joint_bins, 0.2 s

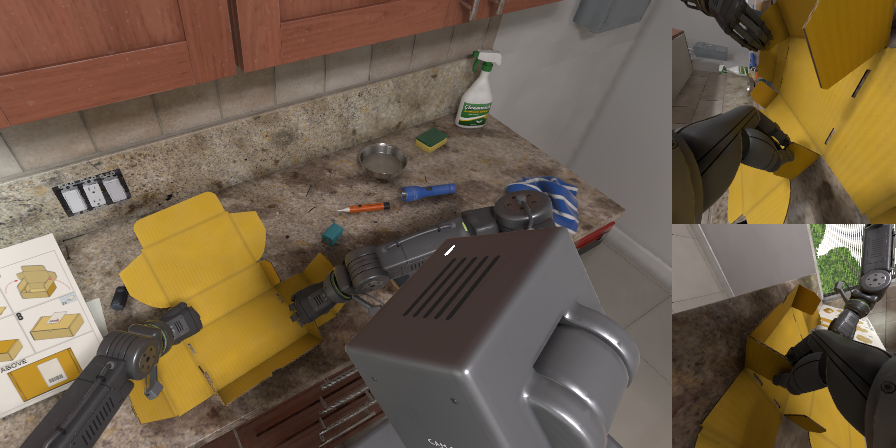R joints 75 51 -103 116 58 -30 -24, 467 -93 59, 46 -1 -89, -3 100 -3, 0, tips 13 35 104, 18 44 105, 5 44 104, -12 42 103, -23 42 92. L joints 62 49 -82 96 73 -29 -55, 576 134 65, 60 2 -80, -2 100 0, 0, tips 12 -35 104, 17 -44 105, 1 -45 105, -10 -45 102, -24 -42 92. Torso joints 837. Base. Camera 43 165 868, 55 -42 -73, -57 -82 4

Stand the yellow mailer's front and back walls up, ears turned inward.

131 118 126 119 130 117 126 0 128 128 128 128 128 128 128 128 128 128 127 128 128 128 128 117 132 134 137 98 134 144 0 128 128 128 128 128 128 128 128 128 128 128 128 128 128 128 128 128 128 128
